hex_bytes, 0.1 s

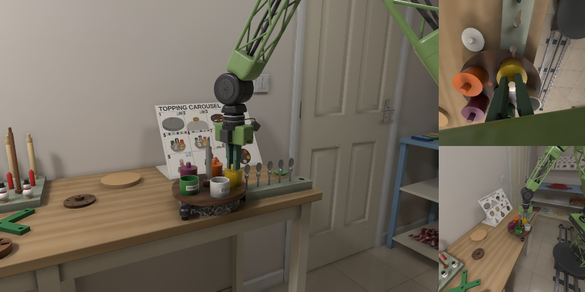R 42 276 845, 0 100 0, 73 0 -69, 14. Base. Camera 376, 0 23 97, 100 0 0

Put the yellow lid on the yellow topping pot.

800800800800800800BA7800800800
